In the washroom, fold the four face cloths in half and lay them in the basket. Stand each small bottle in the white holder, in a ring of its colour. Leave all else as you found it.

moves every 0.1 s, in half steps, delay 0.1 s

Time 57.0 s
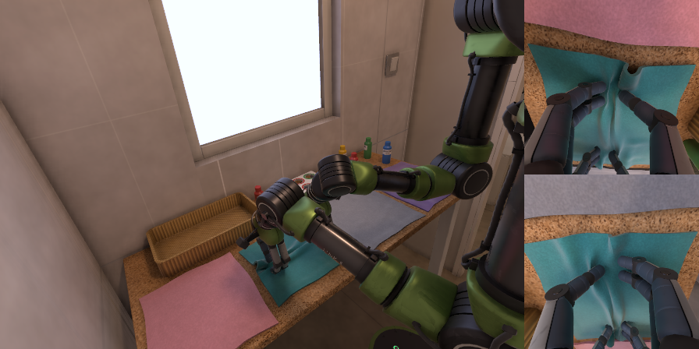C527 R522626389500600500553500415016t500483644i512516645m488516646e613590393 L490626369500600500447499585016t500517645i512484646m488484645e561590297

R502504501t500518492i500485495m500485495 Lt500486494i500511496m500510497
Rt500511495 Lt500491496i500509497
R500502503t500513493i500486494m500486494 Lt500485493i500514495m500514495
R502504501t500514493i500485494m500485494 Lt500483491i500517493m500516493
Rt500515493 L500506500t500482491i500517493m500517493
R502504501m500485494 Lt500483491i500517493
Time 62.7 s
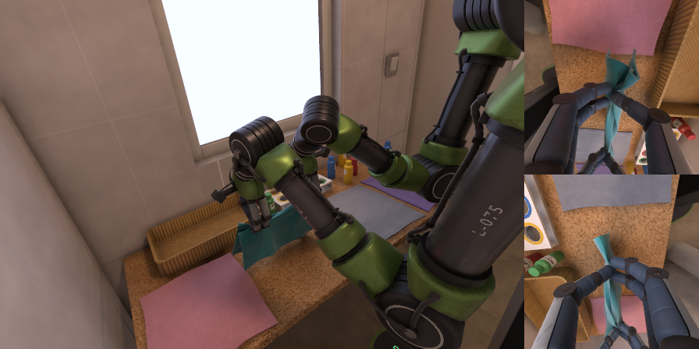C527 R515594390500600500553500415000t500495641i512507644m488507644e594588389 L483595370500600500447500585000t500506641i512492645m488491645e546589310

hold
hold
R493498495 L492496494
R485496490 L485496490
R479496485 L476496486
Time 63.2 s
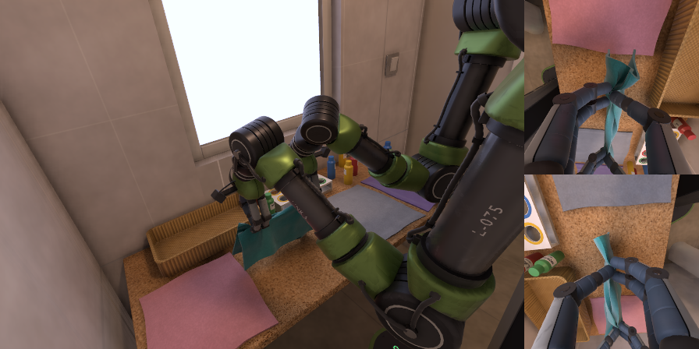C527 R515594390500600500553500415000t500495641i512507644m488507644e594588389 L483594370500600500447500585000t500506641i512492645m488491645e546589310

R476496486 L474496484
R473496486 L471494485
R473494486 L473494486
R473496486 L470494487
R470496487 L470496487
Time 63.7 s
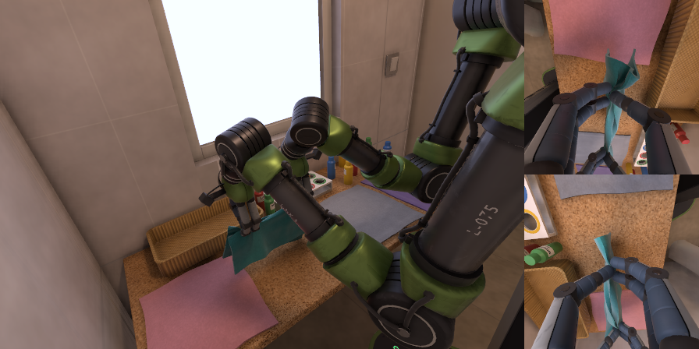C527 R509594387500600500553500415000t500495641i512507644m488507644e588586387 L477594367500600500447500585000t500506641i512492645m488491645e543588311

R469496488 L469494488
R468496490 L468496490
R468496490 L468496490
R468496490 L467496492
R469496493 L467494492
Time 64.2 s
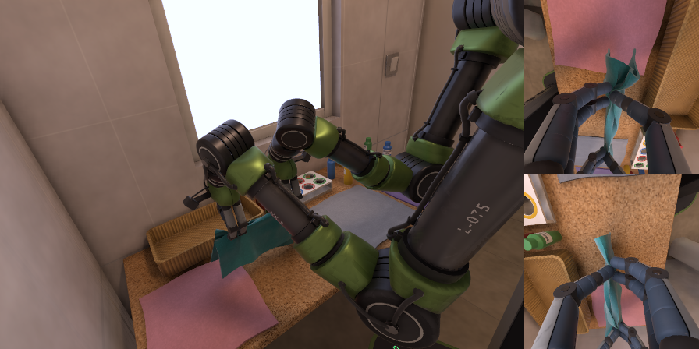C527 R502593384500600500553500415000t500495641i512507644m488507644e582584385 L470593365500600500447500585000t500506641i512492645m488491645e538587312

R467496494 L466496493
R466496496 L467496494
R466496496 L466496496
R468498497 L467496499
R468498500 L467498499
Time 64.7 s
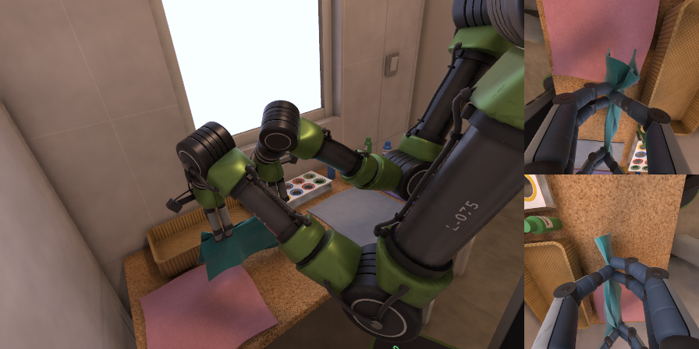C527 R494592383500600500553500415000t500495641i512507644m488507644e575581384 L462592363500600500447500585000t500506641i512492645m488491645e533586313

R468498500 L468498500
R467498502 L468498500
R466498503502500501500 L465498505500500503500
R465500508503500502500 L463498508
R462500513 L460500511503500502500
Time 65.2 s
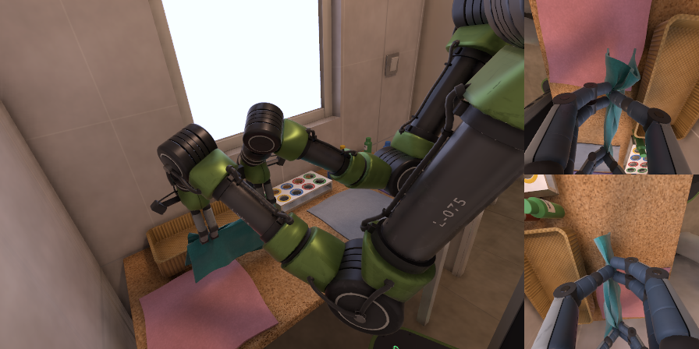C527 R486593383500600500553500415000t500495641i512507644m488507644e570578383 L454592363500600500447500585000t500506641i512492645m488491645e528584315

R460502516503500502500 L460500516505500503500
R459502520503500502500 L460502519
R462502523505500503500 L462502523505500503500
R467502526 L467502526
R472502529504500505500 L471502528505500503500
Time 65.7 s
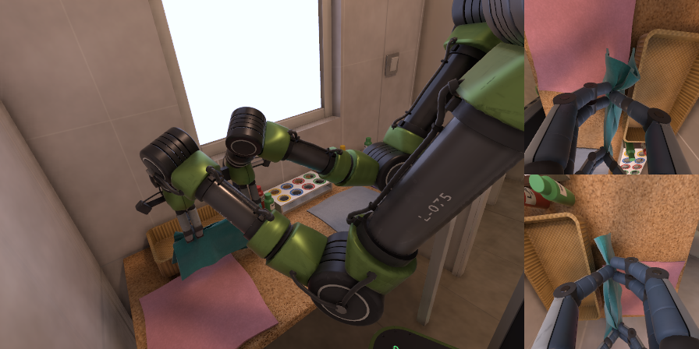C527 R477593386499600503553503415000t500495641i512507644m488507644e564574384 L445593367499600503447497585000t500506641i512492645m488491645e522582317

R477504533504500505500 L475504532504500505500
R479506534507500505500 L479506534504500505500
R480508535507500505500 L480508535507500505500
R482512536507500505500 L480510535507500505500
R482514536507500505500 L480514535507500505500
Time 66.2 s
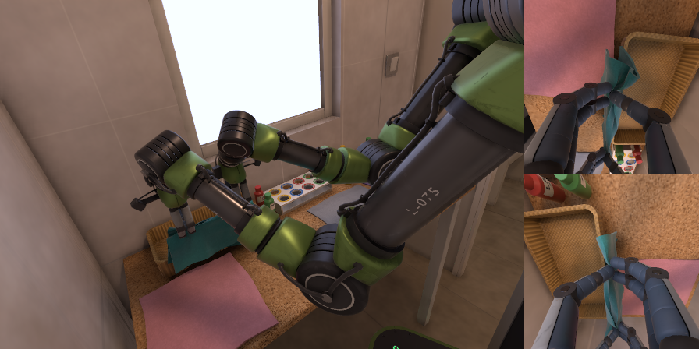C527 R471595393497600507553507415000t500495641i512507644m488507644e561573385 L439595374496600506448493585000t500506641i512492645m488491645e518579320

R482516536505500503500 L482514536507500505500
R482518536505500503500 L483516535507500505500
R483518535507500505500 L482518533507500505500
R485520531507500505500 L483520532
R485520529507500505500 L484520530505500503500
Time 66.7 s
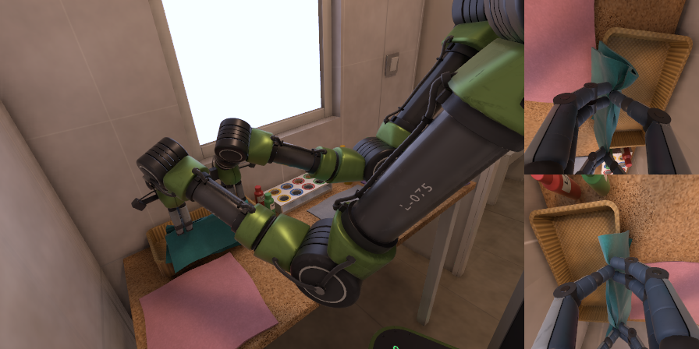C527 R465599402494599511552513416000t500495641i512507644m488507644e560572388 L433599382493599511448487584000t500506641i512492645m488491645e517578322

R485522529505500503500 L486522527505500503500
R486524527505500503500 L486524527507500505500
R489526526505500503500 L487526525
R489528526505500503500 L487526525505500503500t500482490
R488528524505500503500 L488526524505498503500
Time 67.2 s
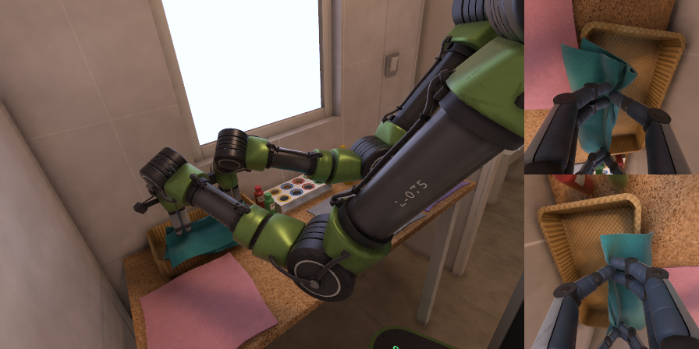C527 R462604407492599515552517416000t500495641i512507644m488507644e560572389 L430604388491599514448484584000t500506641i512492644m488491645e516577324

R488528524 L490528522505498503500
R490526522505500503500 L490528522507500505500
R490526522505500503500 L488526521
R491526520507500505500 L489526519507500505500
R491526520 L489526519
